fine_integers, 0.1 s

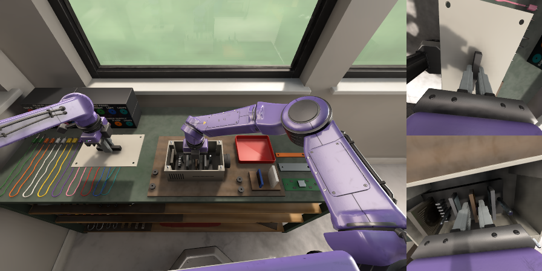R 515 -16 70, 0 0 -100, -10 -100 0, 22. L 537 319 180, 0 0 -100, 100 -9 0, 13. Base. Head -6 52. Camera 126 -7 728, 62 -6 -78, -10 -100 0
51517,-1599,7017,31369,-1550,28,2196,53730,31913,17956,23220,21153,2,1336,0,0,0,-999,8996

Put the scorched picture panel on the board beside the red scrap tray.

51484,-1618,7057,31374,-1548,34,2196,53707,31893,18036,23219,21152,7,737,0,1,0,-994,8996
